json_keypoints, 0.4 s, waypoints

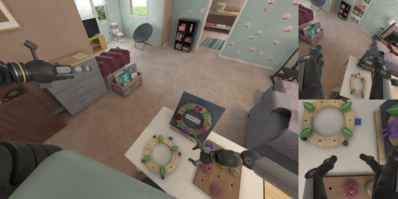R 419 -172 106, 16 49 -86, 97 -24 5, 58, tips 0 -39 145, 23 103 129, 0 37 147, -23 102 129. L 396 447 617, 88 -21 -42, -6 -94 34, 126, tips 0 76 145, 23 -74 147, 0 -74 147, -23 -74 147. Base. Camera 127 27 862, 64 23 -73, 34 -94 0
{"right": {"points": [400.5, -230.3, 209.5, 381.6, -162.7, 104.6, 457.4, -181.1, 108.1], "thumb": [0.0, -38.5, 144.7], "index": [23.0, 102.7, 129.1], "middle": [0.0, 37.3, 146.7], "ring": [-23.0, 102.3, 129.0]}, "left": {"points": [290.2, 472.3, 667.7, 391.3, 378.4, 641.6, 400.3, 515.4, 591.8], "thumb": [0.0, 75.7, 144.9], "index": [23.0, -74.1, 146.5], "middle": [0.0, -74.1, 146.5], "ring": [-23.0, -74.1, 146.5]}, "base": [0.0, 0.0, 0.000]}

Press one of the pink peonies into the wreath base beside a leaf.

{"right": {"points": [352.0, -280.0, 198.2, 375.5, -201.1, 102.4, 436.3, -250.8, 108.7], "thumb": [0.0, -38.9, 144.7], "index": [23.0, 102.3, 129.2], "middle": [0.0, 37.9, 146.7], "ring": [-23.0, 102.4, 128.9]}, "left": {"points": [290.0, 471.9, 667.8, 391.2, 378.0, 641.7, 400.1, 515.1, 591.8]}, "base": [0.2, 0.1, 0.000]}
